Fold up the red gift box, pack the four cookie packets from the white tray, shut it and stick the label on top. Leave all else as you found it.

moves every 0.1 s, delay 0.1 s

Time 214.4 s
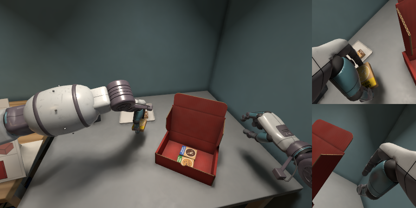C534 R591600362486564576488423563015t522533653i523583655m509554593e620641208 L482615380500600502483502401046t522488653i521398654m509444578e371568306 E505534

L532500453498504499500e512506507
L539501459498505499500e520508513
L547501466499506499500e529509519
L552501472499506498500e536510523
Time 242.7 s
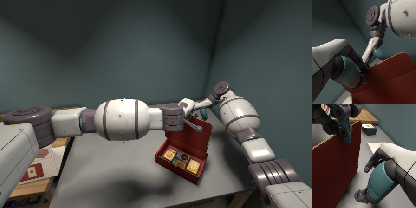C534 R552643410486594469409500541038t521518654i521598655m509554593e592611310 L540616394520587545464549421000t523449652i530433656m508446586e405577333 E505534

R500501500499500500500 L494511489518500491500e487537481
L494512491518500492500t504479492m501500496e489537480
L495514493518500492500e492536480
R500500501 L497516495517500493500m500499497
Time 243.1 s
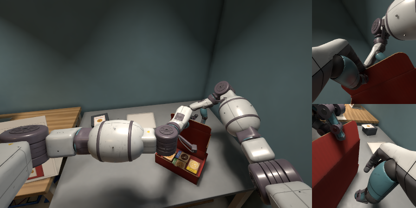C534 R552643410486594469409500541038t521518654i521598655m509554593e592610311 L538617390529571564471571436000t521449652i525432655m509446582e399590326 E505534

L497518496516500493500
L498519497516500493500
L498519497516500494500t503479492m500499499e502528484
L498519497515500494500e504524487
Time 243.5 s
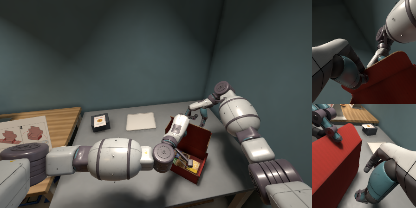C534 R552643410486594469409500541038t521518654i521598655m509554593e592610311 L537621388536551578479586453000t521448652i524432656m509445580e398602319 E505534

L499519497514500494500e506522488
L499522497512499495500e508521489
L501524500511499495500
L502524503510500496500
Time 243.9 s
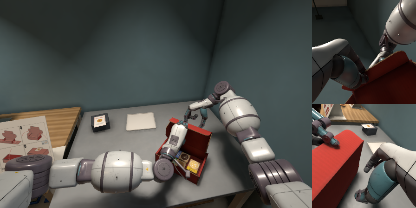C534 R552642410486594469409500541038t521518654i521598655m509554593e592610311 L537626386539533586487595470000t521449653i524432655m509444579e399611314 E505534

L502519504507500498500
L502510503i505525490
hold
hold
